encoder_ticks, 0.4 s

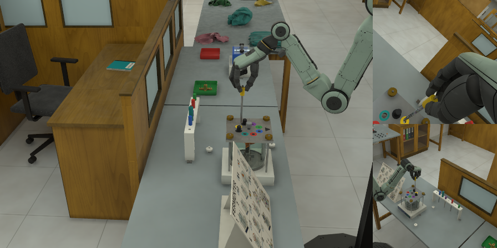R joints 30 10 132 20 -104 -19, 519 -159 404, 7 -1 -100, 100 -1 7, 8, tips 20 43 148, 31 70 150, 8 70 149, -13 52 67. Torso joints 837. Base. Camera 876 1443 1151, -7 -87 -49, -100 9 -3
2395,2161,3553,2273,864,1835,8,20,43,148,31,70,150,8,70,149,-13,52,67,837,0,0,2048

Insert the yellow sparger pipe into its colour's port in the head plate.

2408,2170,3528,2288,869,1832,0,22,55,145,29,61,147,8,67,148,-13,52,67,837,0,0,2048
